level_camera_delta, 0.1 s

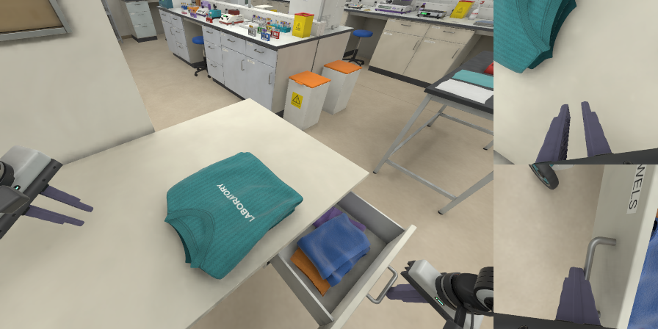R 406 639 117, -13 98 17, -60 -22 77, 0. L -359 370 211, 0 97 26, -26 25 -93, 20. Base. Head 0 46. Camera 1372, 0 72 70, 100 0 0

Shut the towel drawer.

R488500517501500501501 L500500500 B500500500
